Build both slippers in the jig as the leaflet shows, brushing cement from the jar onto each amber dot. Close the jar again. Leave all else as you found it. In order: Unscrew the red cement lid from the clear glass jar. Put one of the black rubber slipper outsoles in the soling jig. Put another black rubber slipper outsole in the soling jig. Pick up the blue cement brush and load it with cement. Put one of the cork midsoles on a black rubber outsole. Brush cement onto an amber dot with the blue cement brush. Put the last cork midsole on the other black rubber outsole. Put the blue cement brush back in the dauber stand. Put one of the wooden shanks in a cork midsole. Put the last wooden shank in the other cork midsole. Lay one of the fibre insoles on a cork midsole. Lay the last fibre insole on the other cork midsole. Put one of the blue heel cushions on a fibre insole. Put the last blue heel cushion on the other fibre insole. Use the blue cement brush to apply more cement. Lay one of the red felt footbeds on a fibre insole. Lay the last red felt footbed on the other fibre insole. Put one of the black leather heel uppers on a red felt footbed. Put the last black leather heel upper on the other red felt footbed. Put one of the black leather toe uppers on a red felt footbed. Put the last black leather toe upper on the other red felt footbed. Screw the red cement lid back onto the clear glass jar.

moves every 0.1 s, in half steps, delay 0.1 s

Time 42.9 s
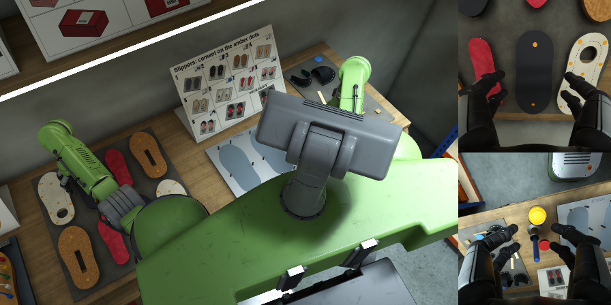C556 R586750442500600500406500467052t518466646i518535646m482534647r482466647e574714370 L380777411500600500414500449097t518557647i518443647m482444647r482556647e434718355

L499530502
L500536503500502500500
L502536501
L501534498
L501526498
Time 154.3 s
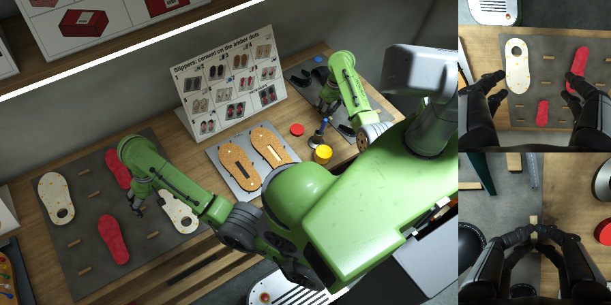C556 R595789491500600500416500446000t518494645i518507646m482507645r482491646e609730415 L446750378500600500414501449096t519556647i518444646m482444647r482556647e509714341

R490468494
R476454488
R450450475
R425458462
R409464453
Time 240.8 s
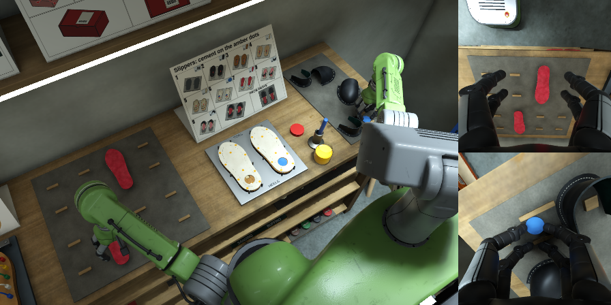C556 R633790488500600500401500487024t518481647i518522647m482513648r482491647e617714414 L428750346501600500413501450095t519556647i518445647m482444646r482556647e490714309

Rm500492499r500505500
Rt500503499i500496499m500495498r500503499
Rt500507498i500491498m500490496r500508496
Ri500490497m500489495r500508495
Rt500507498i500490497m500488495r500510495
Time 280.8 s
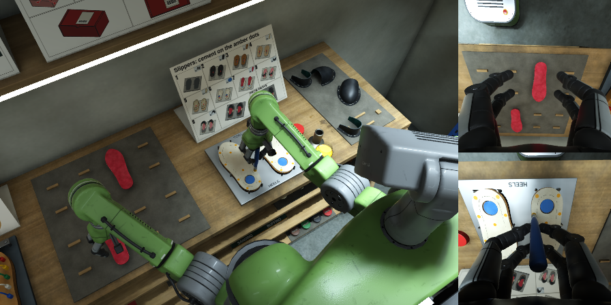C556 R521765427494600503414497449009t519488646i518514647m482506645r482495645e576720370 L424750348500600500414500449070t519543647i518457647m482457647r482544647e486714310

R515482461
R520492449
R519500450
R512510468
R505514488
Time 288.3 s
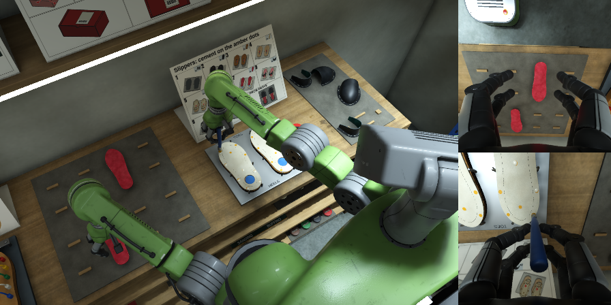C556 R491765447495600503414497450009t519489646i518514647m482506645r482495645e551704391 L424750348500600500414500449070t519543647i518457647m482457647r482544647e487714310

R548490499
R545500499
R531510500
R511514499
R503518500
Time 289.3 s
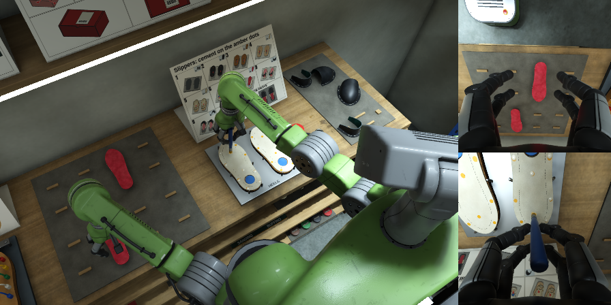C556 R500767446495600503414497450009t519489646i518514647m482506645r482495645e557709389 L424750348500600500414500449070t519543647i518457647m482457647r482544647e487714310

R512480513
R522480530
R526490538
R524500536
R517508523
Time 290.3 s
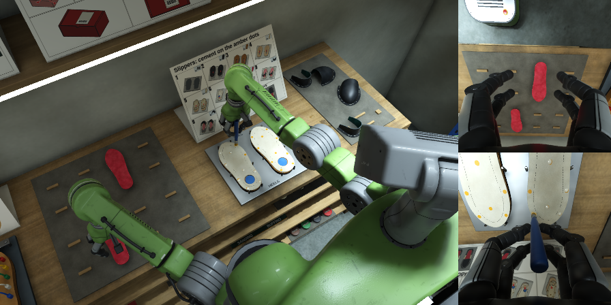C556 R504767455495600503414497449009t519489646i518514647m482506645r482495645e558707394 L424750347500600500414500449070t519543647i518457647m482457647r482544647e487714310

R504494498
R507484495
R518480479e513512485
R534482458e526526467
R543490447
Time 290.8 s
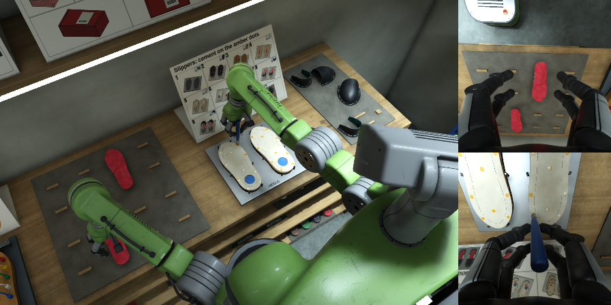C556 R507765452495600503414497449009t519489646i518514647m482506645r482495645e559708392 L424750348500600500414500449070t519543647i518457647m482457647r482544647e487714310

R542500451
R527510468
R510514488
R501518498
R502518501
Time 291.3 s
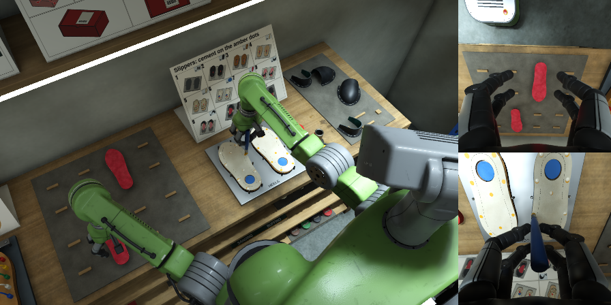C556 R513767444494600503414497449009t519489646i518514647m482506645r482495645e566715384 L424750348500600500414500449070t519543647i518457647m482457647r482544647e487714310

hold
hold
R504494495
R504484498
R503478503
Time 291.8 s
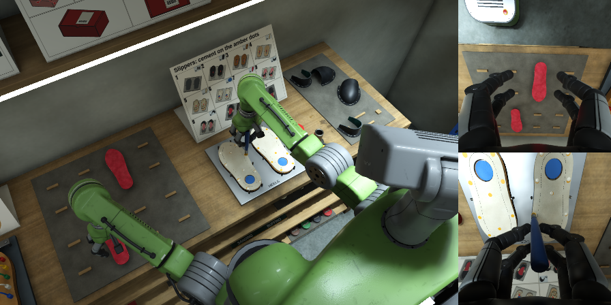C556 R513766444495600503414497449009t519489646i518514647m482506645r482495645e566714384 L424750348500600500414500449070t519543647i518457647m482457647r482544647e487714310

R506476508
R518470534
R534466561
R547466580
R553470588
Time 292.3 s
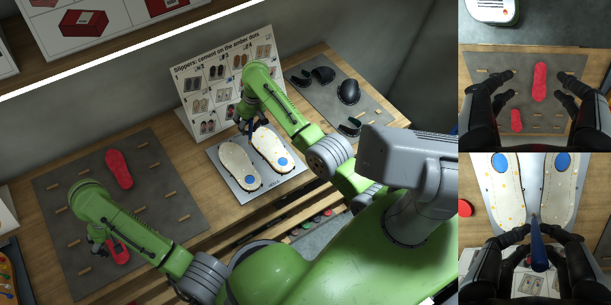C556 R519759456495600503414497449009t519489646i518514647m482506645r482495645e567708392 L424750348500600500414500449070t519543647i518457647m482457647r482544647e487714310

R561472589
R564474584
R572474575
R580474566
R592474550
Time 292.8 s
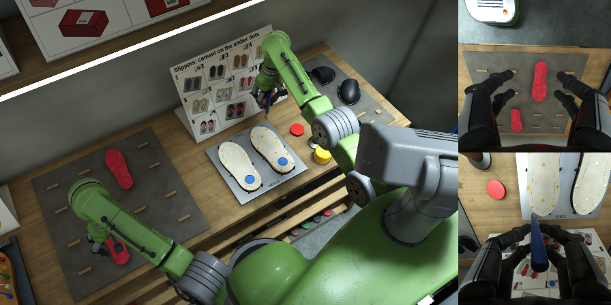C556 R536752477495600502414496449009t519489646i518514647m482506645r482495645e572700406 L424750348500600500414500449070t519543647i518457647m482457647r482544647e487714310

R600474531
R602478498
R600480470e548528472
R591484444e547532451
R583488429
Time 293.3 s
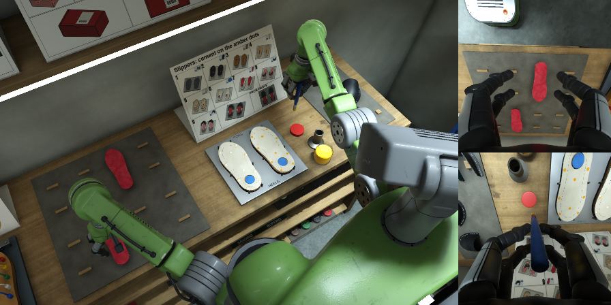C556 R562747476494600504414497449009t519489646i518514647m482506645r482495645e585703401 L424750348500600500414500449070t519543647i518457647m482457647r482544647e487714310

R572492417
R564500410
R560502406e528524421
R552506405e527530423
R544516419
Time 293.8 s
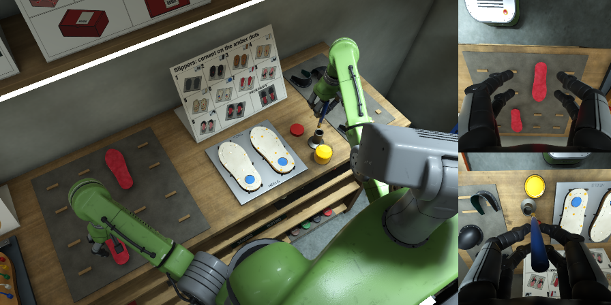C556 R579746453494600505414497449009t519489646i518514647m482506645r482495645e595711379 L424750348500600500414500449070t519543647i518457647m482457647r482544647e487714310

R529522438
R517524465
R505522485
R500516497
hold
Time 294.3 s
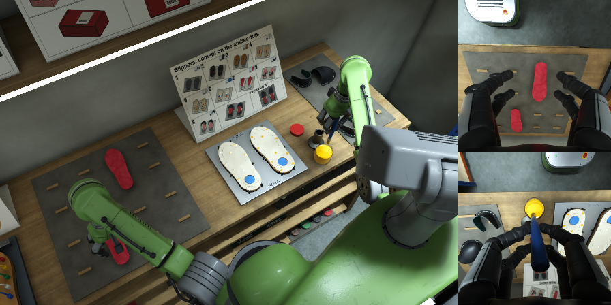C556 R583751445495600503414497449009t519489646i518514647m482506645r482495645e597716371 L424750348500600500414500449070t519543647i518457647m482457647r482544647e486714311

hold
hold
hold
hold
hold
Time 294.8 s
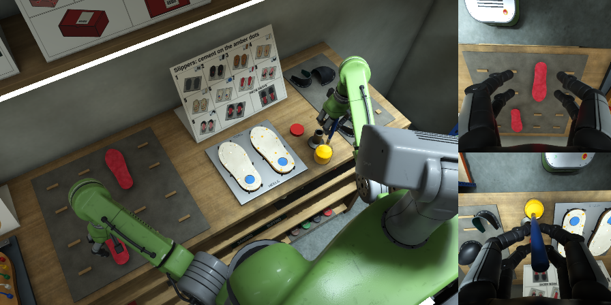C556 R583752445495600503414497449009t519489646i518514647m482506645r482495645e597716371 L424750348500600500414500449070t519543647i518457647m482457647r482544647e486714310

hold
hold
R501508496
R501522496
R501538496
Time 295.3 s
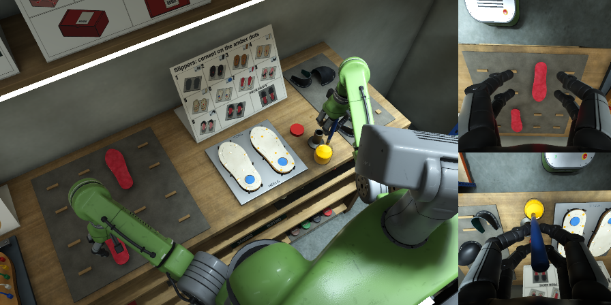C556 R583753445495600503414497449009t519489646i518514647m482506645r482495645e597717371 L424750348500600500414500449070t519543647i518457647m482457647r482544647e486714310

R501546498500502500500
R501548498
R500544500
R498534499
R500524497
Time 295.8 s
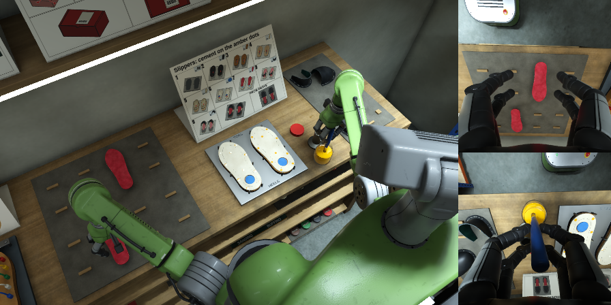C556 R582766445495600503414497450009t519489646i518514647m482506645r482495645e597725370 L424750348500600500414500449070t519543647i518457647m482457647r482544647e486714310

R501512498
R501502498t500513494i500479491
R501488498
R501480498
R501470498
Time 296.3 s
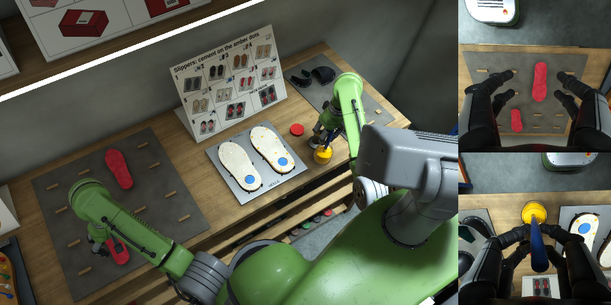C556 R582765445495600503414497450009t519489646i518514647m482506645r482495645e597725370 L424750348500600500414500449070t519543647i518457647m482457647r482544647e486714310

R501460498
R501456498e498480511
R500456497e498480511
R497456497
R490460499
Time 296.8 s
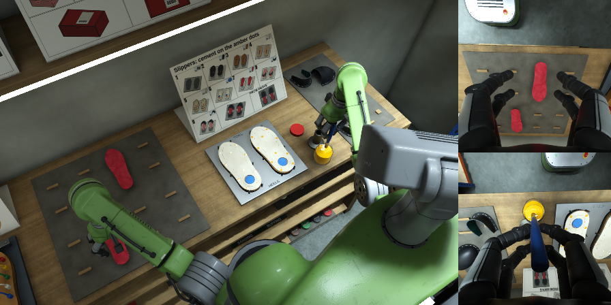C556 R582755445495600503414497450009t519489646i518514647m482506645r482495645e597719371 L424750348500600500414500449070t519543647i518457647m482457647r482544647e486714310

R462482499
R432506499
R412526498
R406534499
R412536498
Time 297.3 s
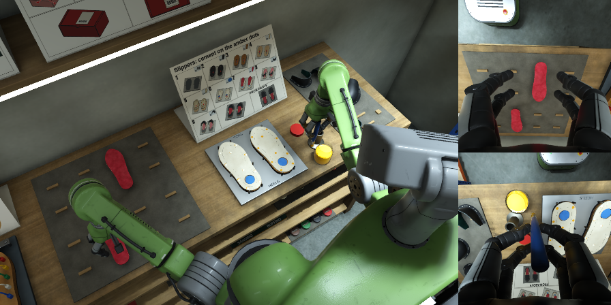C556 R564757445495600502414497450009t519489646i518514647m482506645r482495645e591719374 L424750348500600500414500449070t519543647i518457647m482457647r482544647e486714310

R423536497
R442530497
R459522499
R480516499
R494516498
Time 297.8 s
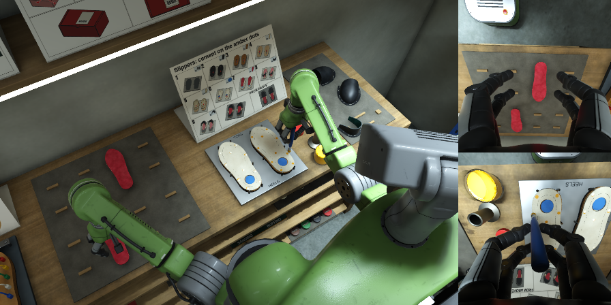C556 R550764444495600503414497450009t519489646i518514647m482506645r482495645e585722376 L424750348500600500414500449070t519543647i518457647m482457647r482544647e487714310

R501516498
R501516498
R503510500
R501502498
R503494497
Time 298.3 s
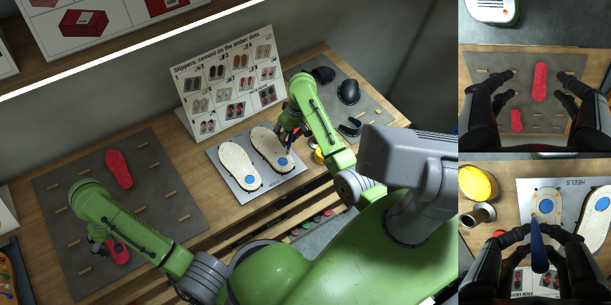C556 R550767445495600503414497450009t519489646i518514647m482506645r482495645e586724375 L424750348500600500414500449070t519543647i518457647m482457647r482544647e487714310

R504484495
R510478479
R515480461
R519490448
R517500449
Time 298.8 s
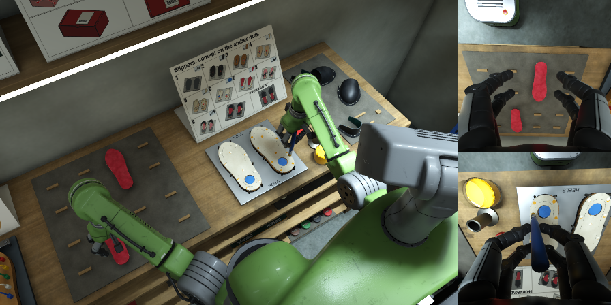C556 R552763438495600503414497450009t519489646i518514647m482506645r482495645e588723369 L424750348500600500414500449070t519543647i518457647m482457647r482544647e487714310

R512510468e510514477
R506514490
R502518501
R502516501
R501510498
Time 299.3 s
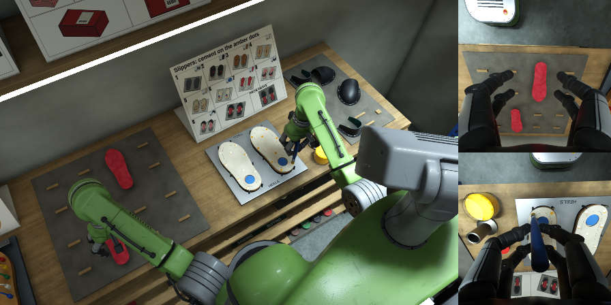C556 R554767434495600503414497450009t519489646i518514647m482506645r482495645e590726366 L424750348500600500414500449070t519543647i518457647m482457647r482544647e486714311

hold
R501492496
R500484494
R482478487
R463482476
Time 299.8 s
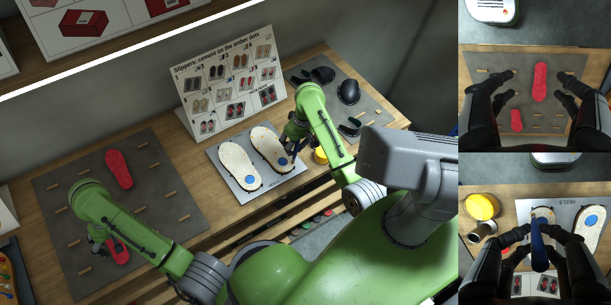C556 R552764433495600503414497450009t519489646i518514647m482506645r482495645e589724366 L424750348500600500414500449070t519543647i518457647m482457647r482544647e486714311

R450490470
R452502470
R472510481
R492514493
R501514498
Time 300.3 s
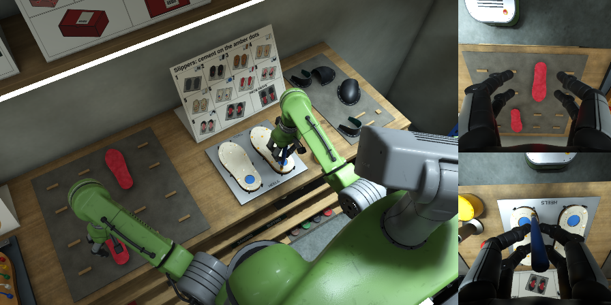C556 R543765428495600503414497450009t519489646i518514647m482506645r482495645e587724364 L424750348500600500414500449070t519543647i518457647m482457647r482544647e486714310

R503514500
R504510498
hold
R501492498
R499482502
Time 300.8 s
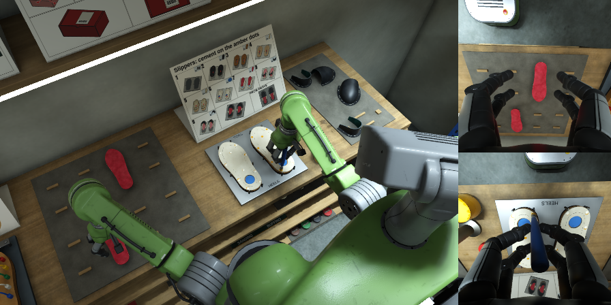C556 R543767428495600503414497450009t519489646i518514647m482506645r482495645e587725364 L424750348500600500414500449070t519543647i518457647m482457647r482544647e486714311

R487478515
R475482529
R467490538
R469500536
R480508523
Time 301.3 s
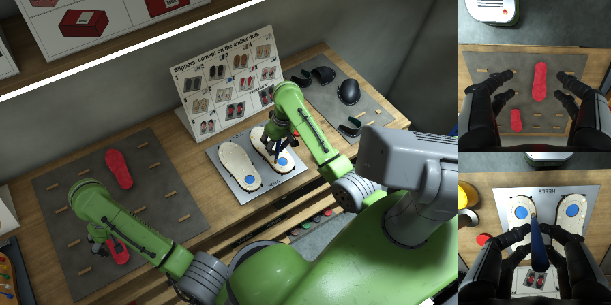C556 R536764435495600502414497450009t519489646i518514647m482506645r482495645e581721372 L424750348500600500414500449070t519543647i518457647m482457647r482544647e486714311

R495514506
R503516497
R505514497
R504508498
hold
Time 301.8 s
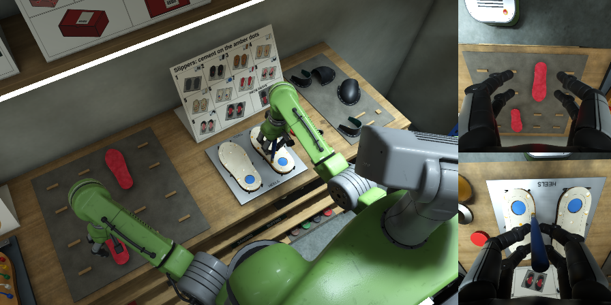C556 R536767436495600503414497450009t519489646i518514647m482506645r482495645e581723372 L424750347500600500414500449070t519543647i518457647m482457647r482544647e487714310

R500492500
R503482503
R510478516
R518482534
R522490542
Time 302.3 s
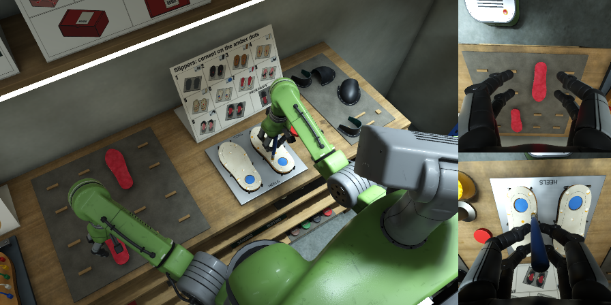C556 R536764438495600503414497450009t519489646i518514647m482506645r482495645e581722373 L424750348500600500414500449070t519543647i518457647m482457647r482544647e486714310

R522500542
R513510525
R506514508
R501516498
R503514497
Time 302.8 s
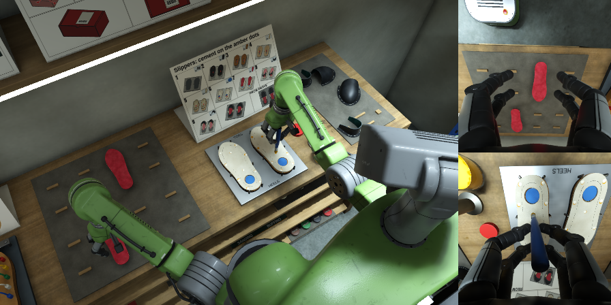C556 R540766446495600503414497450009t519489646i518514647m482506645r482495645e580721379 L424750348500600500414500449070t519543647i518457647m482457647r482544647e487714310

hold
R501502498
hold
hold
R504494498
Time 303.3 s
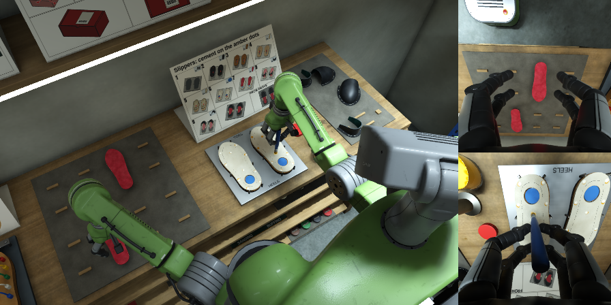C556 R539767446495600503414497450009t519489646i518514647m482506645r482495645e580722379 L424750348500600500414500449070t519543647i518457647m482457647r482544647e486714310

R498486499
R472482511
R443482520
R431490525
R434500522
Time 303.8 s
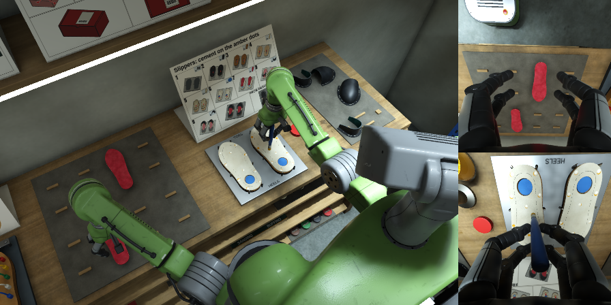C556 R532764448495600503414497450009t519489646i518514647m482506645r482495645e577719382 L424750348500600500414500449070t519543647i518457647m482457647r482544647e487714310

R459508514
R486512504
R501514498
R505514497
R504508498
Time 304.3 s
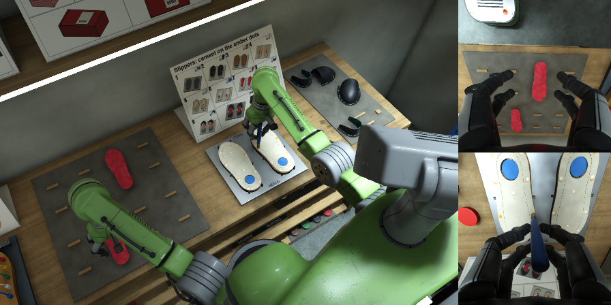C556 R524767451495600503414497450009t519489646i518514647m482506645r482495645e571717386 L424750348500600500414500449070t519543647i518457647m482457647r482544647e487714310

hold
R500496500
R500486503
R493480523
R485480545
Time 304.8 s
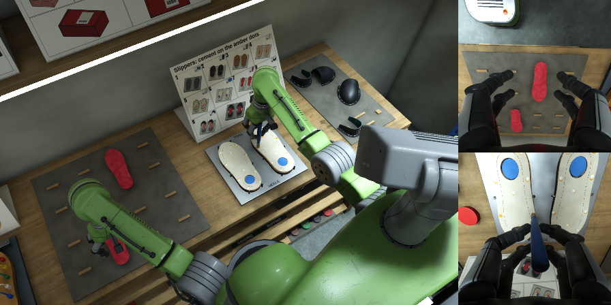C556 R524766452495600503414497450009t519489646i518514647m482506645r482495645e571717387 L424750348500600500414500449070t519543647i518457647m482457647r482544647e486714310

R480490557
R479500555
R486508535
R497512510
R503514497
